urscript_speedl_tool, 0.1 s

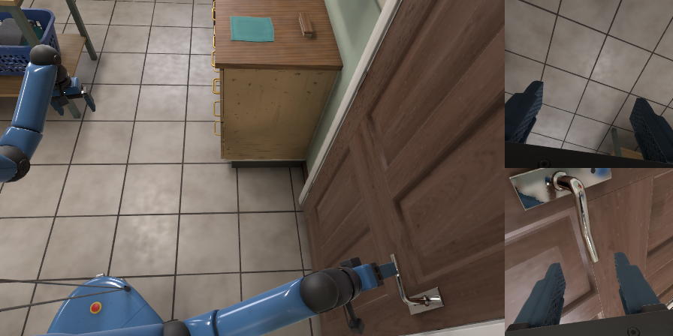R 364 766 193, 82 48 30, -50 87 -3, 54. L -546 891 766, 1 100 4, -97 2 -22, 94. Camera 1828, 6 85 52, 100 -7 0

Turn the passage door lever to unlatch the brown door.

speedl(in_tool([-0.005, -0.002, 0.051, 0.00, 0.00, 0.00]), a=5) # right
rq_move(108) # right
speedl(in_tool([0.000, 0.000, 0.003, 0.00, 0.00, 0.00]), a=5) # left
rq_move(0) # left
